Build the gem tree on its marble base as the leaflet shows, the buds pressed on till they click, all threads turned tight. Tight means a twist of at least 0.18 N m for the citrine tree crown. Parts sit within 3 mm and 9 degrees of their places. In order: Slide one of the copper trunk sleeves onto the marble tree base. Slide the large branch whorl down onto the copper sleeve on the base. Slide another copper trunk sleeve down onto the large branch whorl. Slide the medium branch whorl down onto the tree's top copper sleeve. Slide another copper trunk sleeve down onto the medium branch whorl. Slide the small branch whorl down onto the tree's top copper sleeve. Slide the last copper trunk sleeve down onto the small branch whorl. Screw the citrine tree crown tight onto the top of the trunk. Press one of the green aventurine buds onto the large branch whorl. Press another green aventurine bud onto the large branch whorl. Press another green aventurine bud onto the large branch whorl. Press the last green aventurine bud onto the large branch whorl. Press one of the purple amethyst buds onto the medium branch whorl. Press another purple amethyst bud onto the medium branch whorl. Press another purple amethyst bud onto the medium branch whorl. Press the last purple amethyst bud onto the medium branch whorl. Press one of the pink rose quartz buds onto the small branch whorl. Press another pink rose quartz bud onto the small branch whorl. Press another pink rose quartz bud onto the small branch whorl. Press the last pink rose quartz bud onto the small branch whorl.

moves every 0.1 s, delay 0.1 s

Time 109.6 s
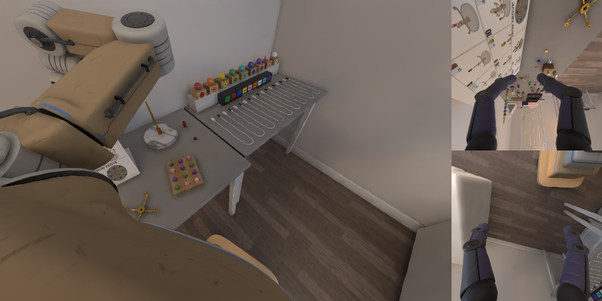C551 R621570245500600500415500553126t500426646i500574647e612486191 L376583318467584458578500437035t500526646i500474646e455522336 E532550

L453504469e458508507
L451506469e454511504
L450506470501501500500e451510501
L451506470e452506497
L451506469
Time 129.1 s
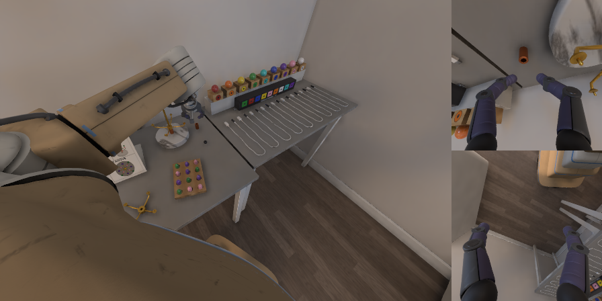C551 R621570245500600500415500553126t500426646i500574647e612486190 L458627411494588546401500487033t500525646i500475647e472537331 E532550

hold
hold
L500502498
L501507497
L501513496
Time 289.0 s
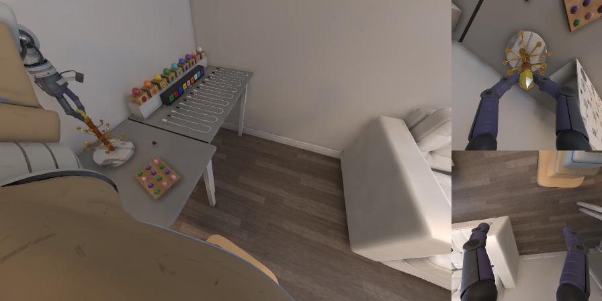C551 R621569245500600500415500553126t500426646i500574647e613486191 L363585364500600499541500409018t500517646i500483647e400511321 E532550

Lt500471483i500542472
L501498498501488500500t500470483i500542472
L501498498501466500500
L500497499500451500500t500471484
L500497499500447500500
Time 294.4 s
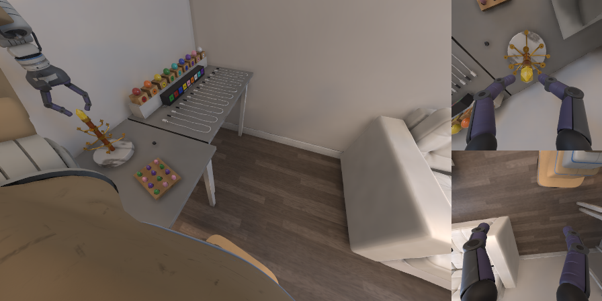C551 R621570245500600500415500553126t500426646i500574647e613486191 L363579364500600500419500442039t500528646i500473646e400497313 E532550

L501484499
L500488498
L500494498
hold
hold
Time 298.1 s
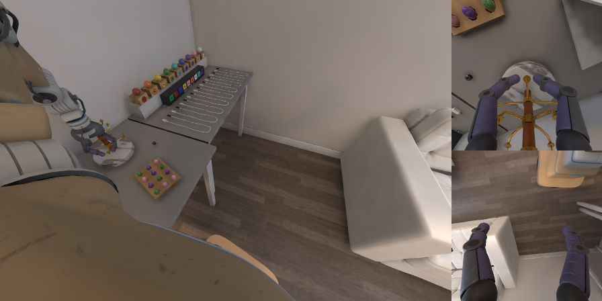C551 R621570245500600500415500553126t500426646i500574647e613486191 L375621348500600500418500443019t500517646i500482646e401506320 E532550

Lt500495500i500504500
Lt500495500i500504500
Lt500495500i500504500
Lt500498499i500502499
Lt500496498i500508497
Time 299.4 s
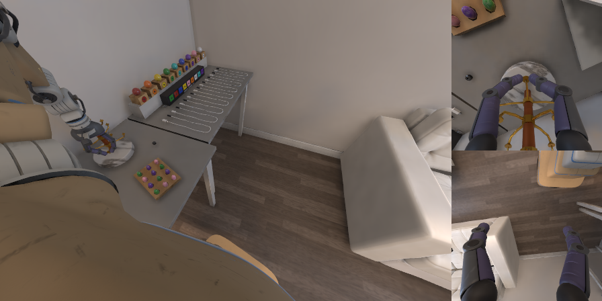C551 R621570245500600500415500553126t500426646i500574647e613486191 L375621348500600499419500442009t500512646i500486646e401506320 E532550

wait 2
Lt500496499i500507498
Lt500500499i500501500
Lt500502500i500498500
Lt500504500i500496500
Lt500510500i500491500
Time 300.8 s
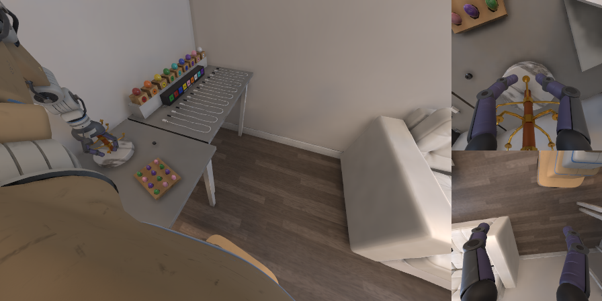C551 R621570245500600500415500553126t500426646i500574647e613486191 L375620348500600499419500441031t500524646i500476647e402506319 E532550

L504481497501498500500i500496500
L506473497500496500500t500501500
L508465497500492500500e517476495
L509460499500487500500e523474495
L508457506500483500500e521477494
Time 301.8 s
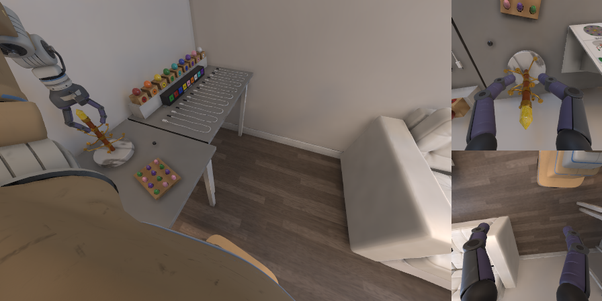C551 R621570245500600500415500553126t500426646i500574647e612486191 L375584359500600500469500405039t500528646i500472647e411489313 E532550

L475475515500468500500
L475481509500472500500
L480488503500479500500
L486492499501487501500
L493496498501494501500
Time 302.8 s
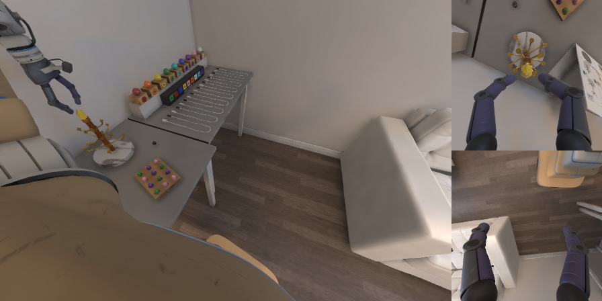C551 R621570245500600500415500553126t500426646i500574647e613487191 L364576364500600500516500401039t500528646i500472647e403495313 E532550

L500509498
L500514498
L500516499
L501515499
L501511498
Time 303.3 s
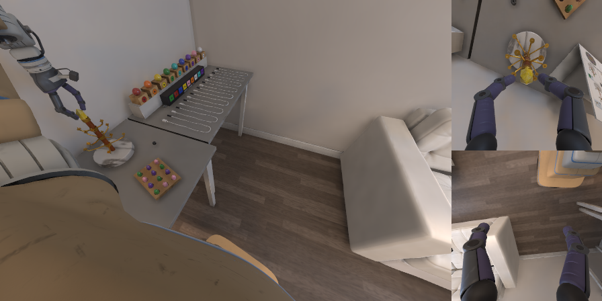C551 R621570245500600500415500553126t500426646i500574647e613486191 L364584364500600500516500401039t500528646i500472647e402498314 E532550

L500506498500500500500
hold
hold
hold
Lt500495500i500505500
hold
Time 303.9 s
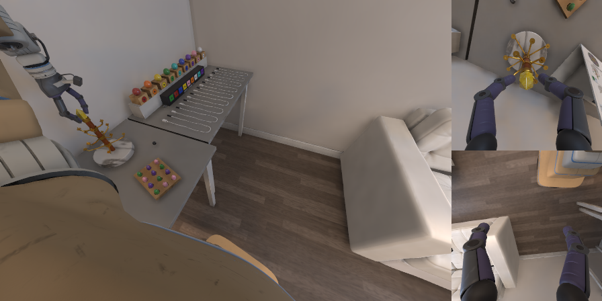C551 R621570245500600500415500553126t500426646i500574647e613487191 L363586364500600500516500401034t500526646i500474647e402499315 E532550

Lt500495500i500505500
Lt500495500i500505500
Lt500495500i500505500
Lt500495500i500505500
Lt500495500i500505500
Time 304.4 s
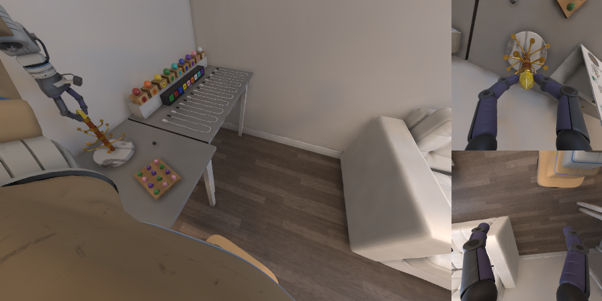C551 R621570245500600500415500553126t500426646i500574647e613487191 L363586364500600500516500401021t500519646i500481647e402499315 E532550

Lt500495500i500505500
Lt500494498i500509497
Lt500483492i500526487
Lt500473484i500540475
Lt500471483i500542472
L501498499500512500500t500470483i500543472
L501498499500533500500
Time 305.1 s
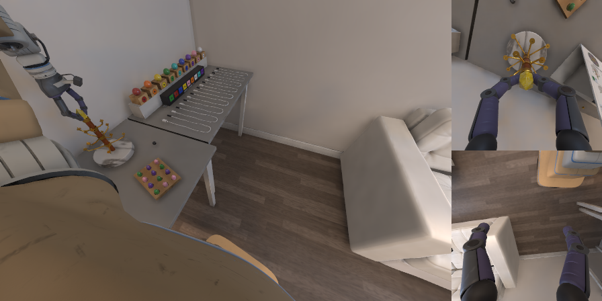C551 R621570245500600500415500553126t500426646i500574647e613486191 L364586364500600500514500401015t500515645i500483646e402499315 E532550

L500498499500548500500i500542473
L501498499500552500500
L501498499500552500500
L501498499500553500500
L501498499500551500500
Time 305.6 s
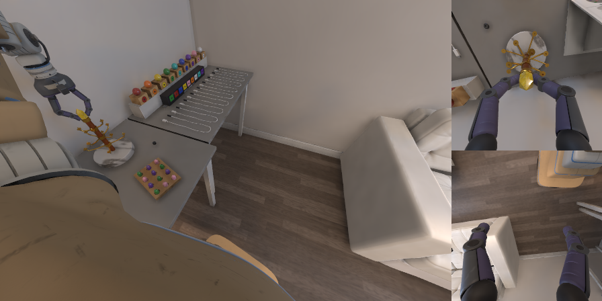C551 R621570245500600500415500553126t500426646i500574647e613487191 L364586364500600500425500434015t500515645i500484646e404500317 E532550

L501498499500552500500
L501498499500552500500
L502498499500552500500
L502498499500552500500
L501498498500552499500
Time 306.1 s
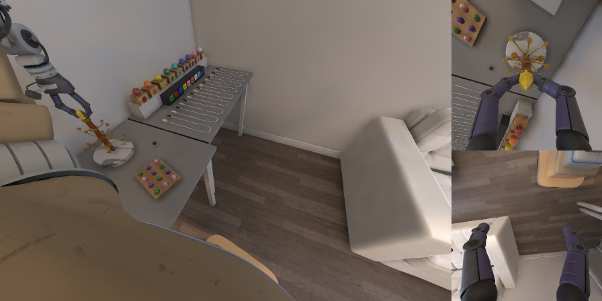C551 R621570245500600500415500553126t500426646i500574647e613487191 L364586364499600500403499526015t500515645i500484646e405504320 E532550

L502498498500553499500
L502498498500553500500
L502498498500553500500
L502498498500552500500
L502498498500552500500
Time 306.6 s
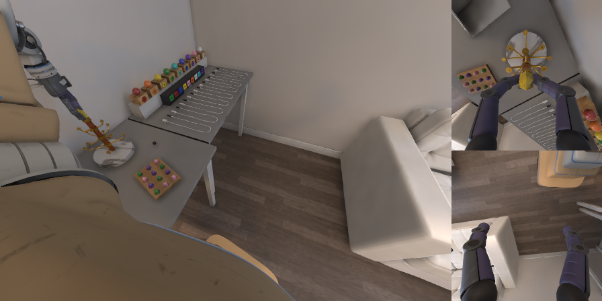C551 R621570245500600500415500553126t500426646i500574647e613487191 L364586364499600500469500595015t500515645i500484646e403509322 E532550

L501498497500552499500e495506499
L501498497500552499500e498502499
L501498497500553500500e499501500
L501498497500553500500e499502500
L501498497500552500500e499502500
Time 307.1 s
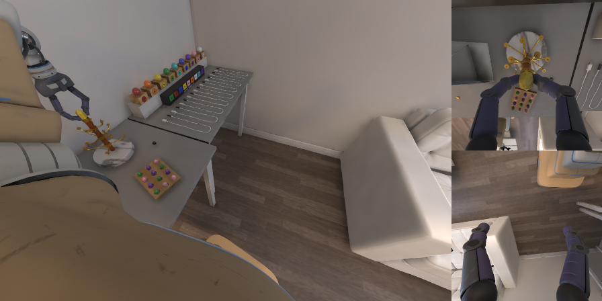C551 R621570245500600500415500553126t500426646i500574647e613487190 L364586364500600500561500579015t500515645i500484646e402510321 E532550

L501498497500541500500
L501498497500521500500
hold
hold
L500498497500513500500e500498499
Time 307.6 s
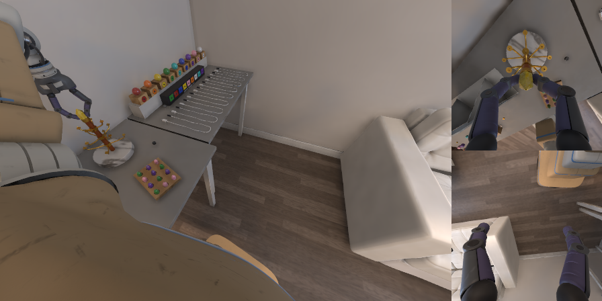C551 R621569245500600500415500553126t500426646i500574647e613486190 L364586364500600500586500551015t500515645i500484646e401511322 E532550

L500498497500527500500e501498500
L500498497500532500500e500500500
L500498498500531500500
L500498498500519500500e500501500
hold
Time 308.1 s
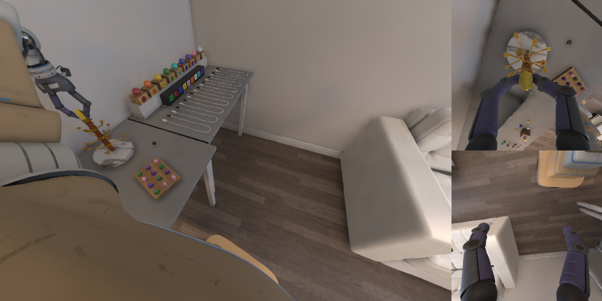C551 R621569245500600500415500553126t500426646i500574647e613486190 L364586364500600500600500508015t500515645i500484646e401511321 E532550

hold
hold
L500498498500520500500
L500498498500536500500e499503501
L500498498500526500500
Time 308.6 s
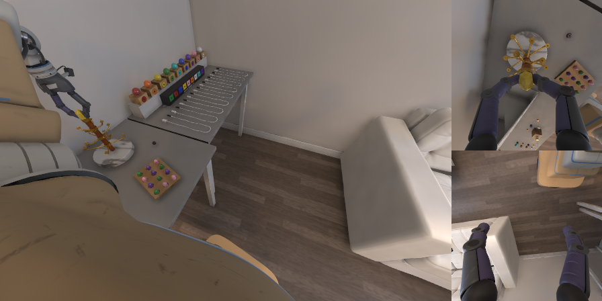C551 R621569245500600500415500553126t500426646i500574647e613486191 L364586364500600500599500487015t500515645i500484646e401511322 E532550

hold
hold
hold
L500498498501516500500e501499500
L500498498501527500500
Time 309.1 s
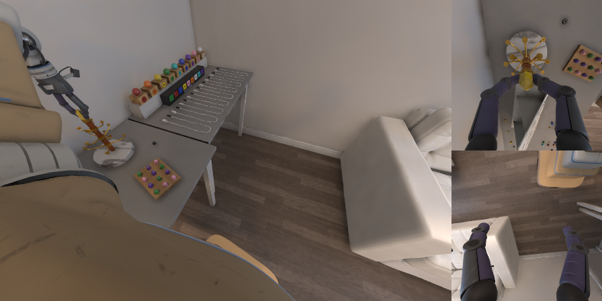C551 R621570245500600500415500553126t500426646i500574647e613486191 L364586364500600500593500465015t500515645i500484646e401511322 E532550

L500498498500520500500e500500500
hold
hold
hold
L500498498500484500500
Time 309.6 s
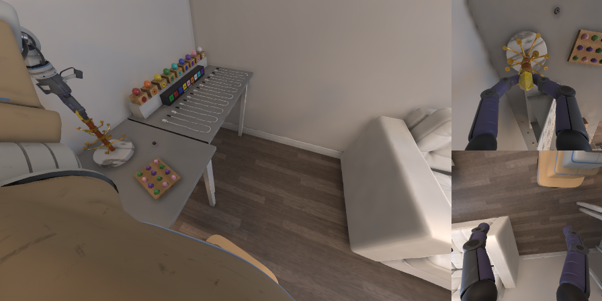C551 R621570245500600500415500553126t500426646i500574647e613486191 L363586364500600500586500450015t500515645i500484646e401511321 E532550

L500498498500467500500
L500498498500460500500
L500498498500459500500
L500498498500459500500
L500498498501458501500
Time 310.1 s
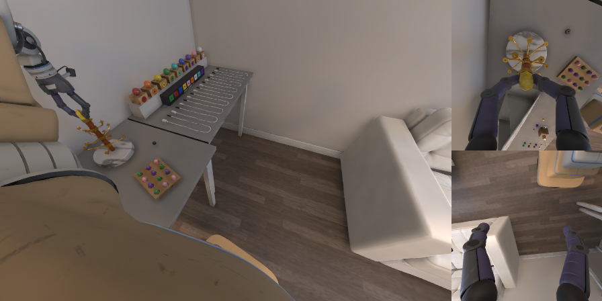C551 R621570245500600500415500553126t500426646i500574647e613486191 L363586364500600500600500508015t500515645i500484646e402507320 E532550

L500498497500457501500
L500498497500460500500
L501498497500476500500
L501498497500491500500
L501498497500498500500
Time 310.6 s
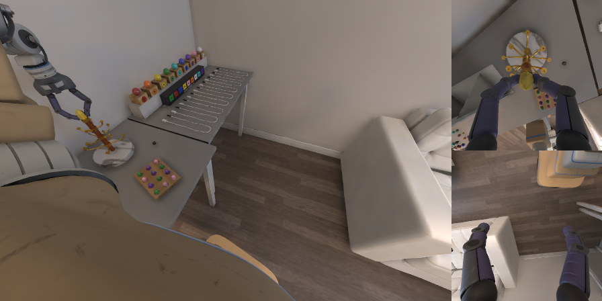C551 R621570245500600500415500553126t500426646i500574647e613486190 L364586364500600500577500564015t500515645i500484646e404504319 E532550

hold
Lt500477489i500534482
Lt500492497i500513496
Lt500501500i500499500
Lt500503500i500497500
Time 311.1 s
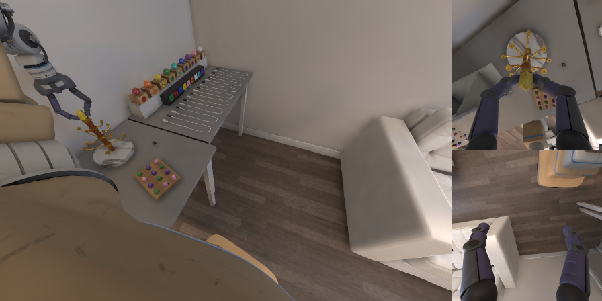C551 R621570245500600500415500553126t500426646i500574647e613487191 L364586364500600500576500564019t500518646i500482647e404503320 E532550

Lt500504500i500495500
Lt500510500i500490500
Lt500510500
Lt500506500i500495500
L500498499
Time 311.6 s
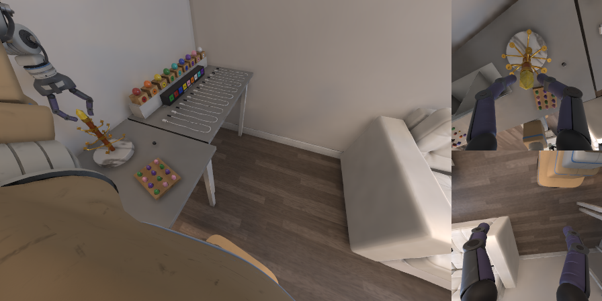C551 R621570245500600500415500553126t500426646i500574647e613486191 L364586364500600500577500564039t500528646i500473647e404504320 E532550

hold
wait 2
L501494498t500497499i500505499
L500489498t500487496i500519494
L499483499500498500500t500496499i500507498
L497478500500495500500t500486496i500521493
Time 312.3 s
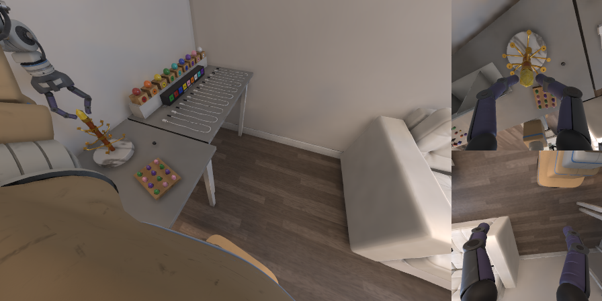C551 R621570245500600500415500553126t500426646i500574647e613486191 L363582364500600500576500565020t500520644i500483644e403502318 E532550

L492477503500488500500t500504503i500494503
L485482504500479500500
L477496504500468500500t500508503
L471510501500459500500
L471525494500456501500
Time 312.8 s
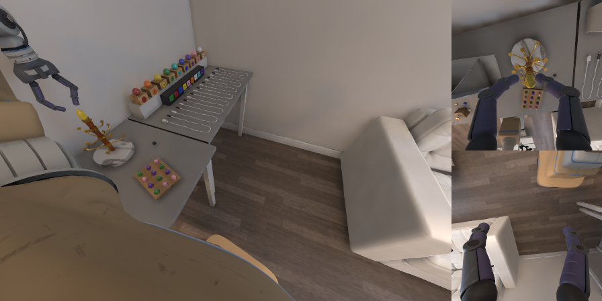C551 R621570245500600500415500553126t500426646i500574647e613486191 L354578366501600500538500592029t500524646i500478647e395509315 E532550

L474536487500455501500
L482542481501457501500
L490544477501461501500
L498542477500466501500
L503536481500473501500
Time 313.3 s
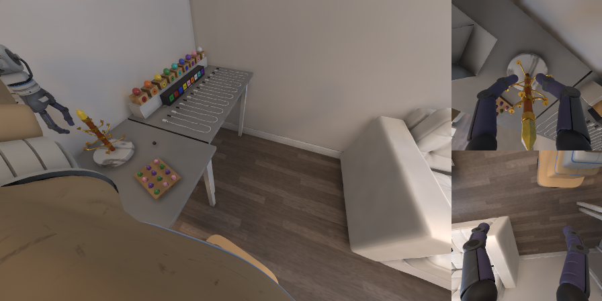C551 R621570245500600500415500553126t500426646i500574647e613487191 L346603356500600500459500591030t500524646i500477647e390515314 E532550

L505525487500482501500
L505515492500490500500
L503506495500496500500
hold
hold
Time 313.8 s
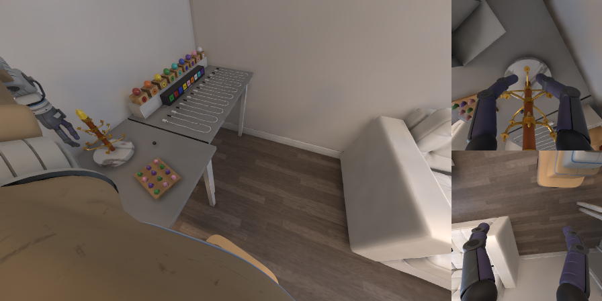C551 R621570245500600500415500553126t500426646i500574647e613487191 L347610353500600500446500584030t500524646i500477647e390516314 E532550

hold
L501504499
L501512499
L500518499
L500521499
L500516499
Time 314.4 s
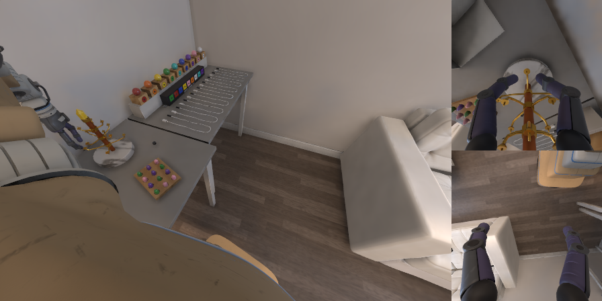C551 R621570245500600500415500553126t500426646i500574647e613487191 L347616354500600500447500585030t500524646i500477647e389521315 E532550

L500510498
L501504498
hold
hold
hold
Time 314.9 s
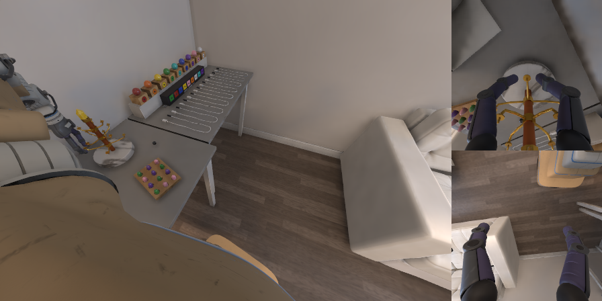C551 R621570245500600500415500553126t500426646i500574647e613487191 L347621354500600500447500585030t500524646i500477647e389524315 E532550

Lt500495500i500505500
hold
Lt500495500i500506500
Lt500495500i500506500
Lt500495500i500505500
Lt500495500i500506500
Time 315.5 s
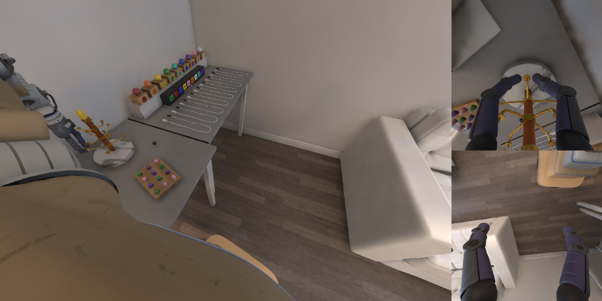C551 R621570245500600500415500553126t500426646i500574647e613487191 L347621354500600500447500585013t500515646i500486647e389524315 E532550

Lt500495500i500506500
Lt500499499i500502499
Lt500495498i500507497
Lt500491496i500513494
Lt500489495i500517492
Li500516493
Lt500489496i500516493
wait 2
L501498498500499500500
L501498497500498500500
L502498497500497500500
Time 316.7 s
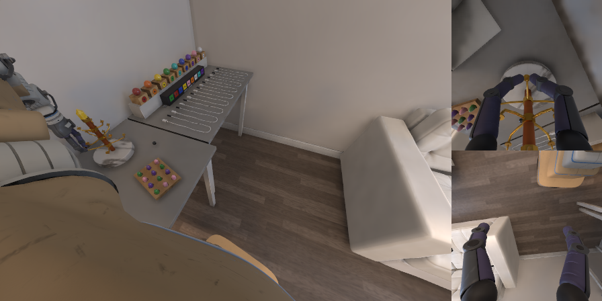C551 R621570245500600500415500553126t500426646i500574647e613487191 L347621353500600500445500583008t500513646i500488646e389523315 E532550

L502498496500496500500
L502498496500496500500
L502498496
L502499496500499500500
L501499497
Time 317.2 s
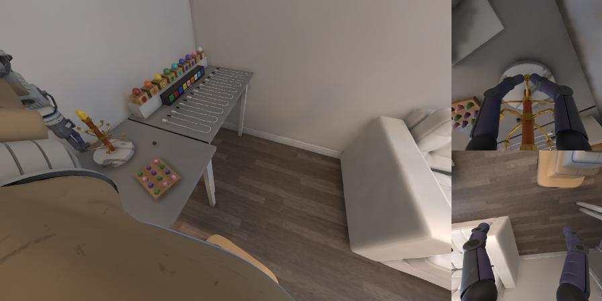C551 R621570245500600500415500553126t500426646i500574647e613487191 L348621353500600500441500581008t500513646i500488646e389522315 E532550

hold
hold
L502498496500499500500
L502498496500498500500
L502499496500497500500
L502499496
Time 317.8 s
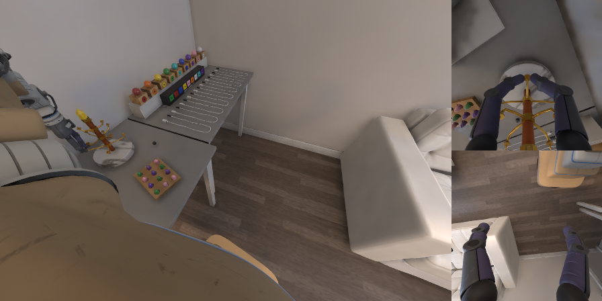C551 R621570245500600500415500553126t500426646i500574647e613487191 L348621353499600500440499580008t500514646i500489646e389521315 E532550

hold
L502498496500499499500
hold
hold
L502499496499499500500t500487494i500513494
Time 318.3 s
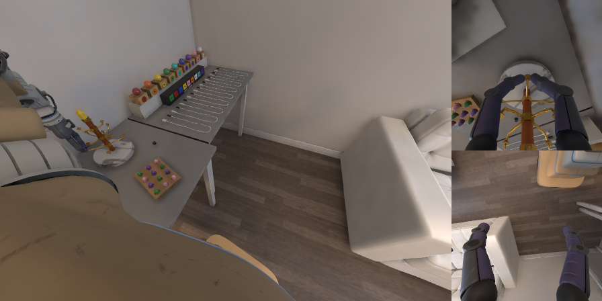C551 R621570245500600500415500553126t500426646i500574647e613487191 L348620353500600501438499578008t500514647i500489646e389521315 E532550

L503499495499498500500
hold
hold
L501499497500499500500
hold
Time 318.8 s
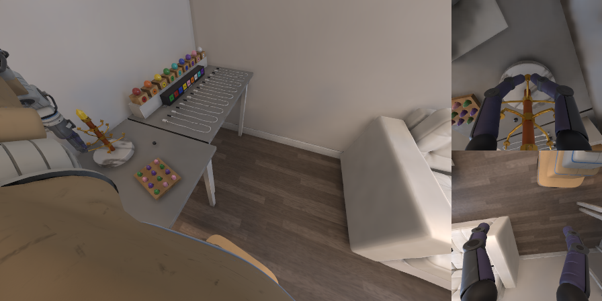C551 R621570245500600500415500553126t500426646i500574647e613487191 L349620352499600500437499577008t500514646i500490646e389521315 E532550

hold
Lt500490496i500509496
Lt500497499i500503499
Lt500501500i500499500
Lt500503500i500497500
Lt500504500i500495500
Lt500508499i500489500
Lt500508499
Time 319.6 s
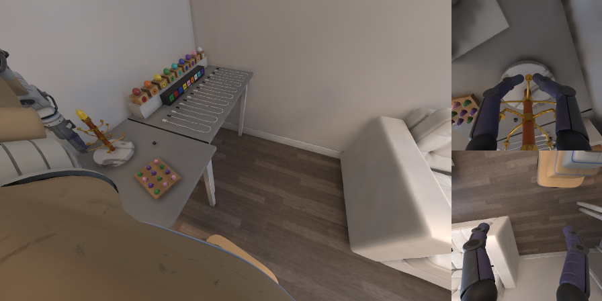C551 R621570245500600500415500553126t500426646i500574647e613487191 L349621352500600500436500577020t500521647i500484646e389521315 E532550

Lt500504499
Lt500500499i500497501
Lt500498500
hold
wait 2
L500494498t500504500i500495500
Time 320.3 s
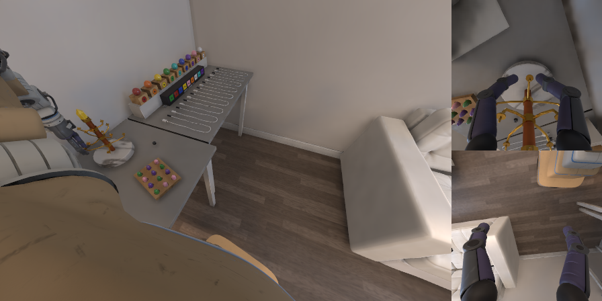C551 R621570245500600500415500553126t500426646i500574647e613487191 L349621352500600500436500577030t500524646i500477647e389521315 E532550

L500489498500501500500
L501479499500505500500
L501470500500510500500
L501460503500516500500
L502454505499519500500
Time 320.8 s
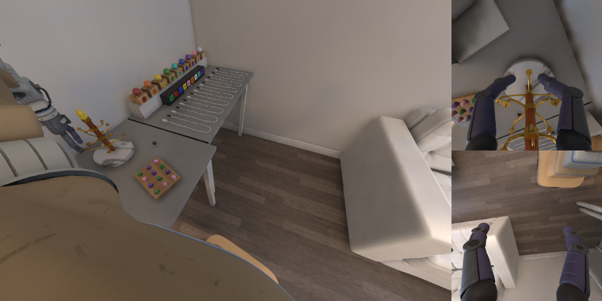C551 R621570245500600500415500553126t500426646i500574647e613487191 L349611352499600500445499583038t500528646i500472647e392512314 E532550

L504451510499519501500
L507449515500518501500
L513452517500514500500
L519458516500511499500
L524465514500510499500
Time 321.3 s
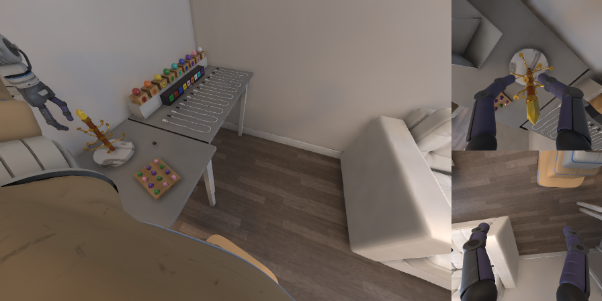C551 R621570245500600500415500553126t500426646i500574647e613486191 L353585360498600500473499596039t500528646i500472647e399502314 E532550

L526474510500509499500
L522483505500507499500
L515490501500505499500
L507495499
hold
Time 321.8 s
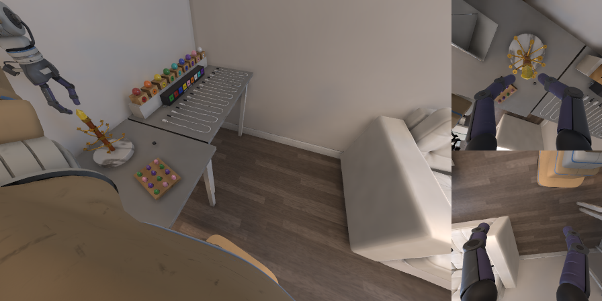C551 R621570245500600500415500553126t500426646i500574647e612486191 L363575364499600500487500599039t500528646i500472647e404496314 E532550

hold
hold
L501501499
L501504499
L501510498
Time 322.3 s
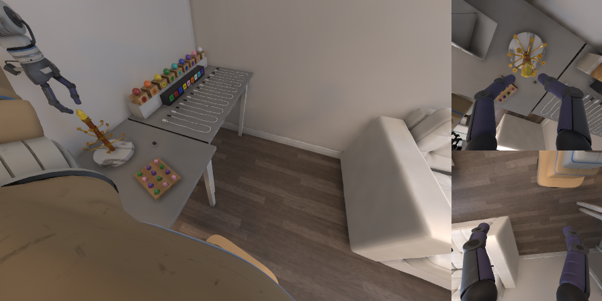C551 R621570245500600500415500553126t500426646i500574647e613486191 L364576364500600500487500599039t500528646i500472647e404496315 E532550

L501514498
L500515498
L500515498
L501511498
L501506499
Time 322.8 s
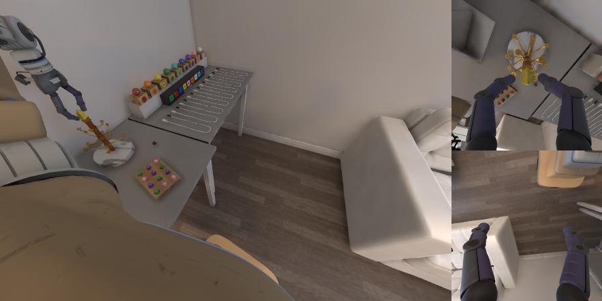C551 R621570245500600500415500553126t500426646i500574647e613486191 L364585364500600500487500599039t500528646i500472647e404499317 E532550

L500502499
hold
hold
hold
Lt500495500i500506500
hold
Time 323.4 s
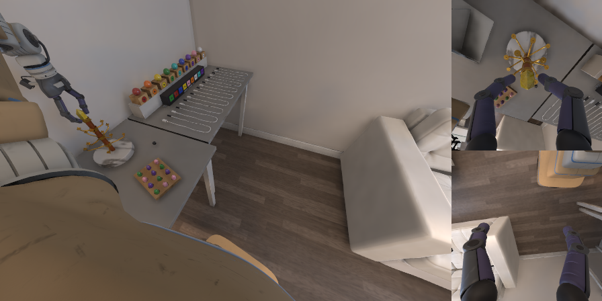C551 R621570245500600500415500553126t500426646i500574647e613486191 L364586364500600500487500599037t500527646i500473647e404500317 E532550

hold
Lt500496500i500506500
Lt500496500i500506500
Lt500496500i500506500
L501498498t500496500i500506499
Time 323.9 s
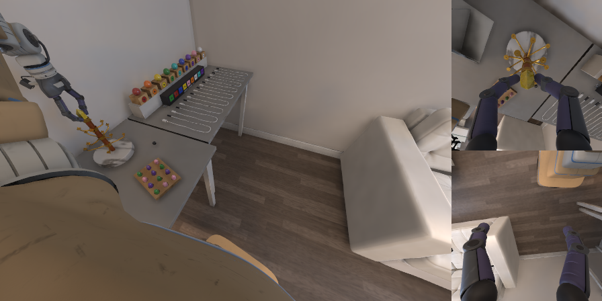C551 R621570245500600500415500553126t500426646i500574647e613486191 L364586364500600500487500599020t500519646i500483647e404500317 E532550

Lt500501500i500506500
Lt500494498i500510497
Lt500482492i500526487
Lt500471485i500538475
Lt500469483i500541472
L500497499500510500500i500541472
L500497499500527500500e500501500
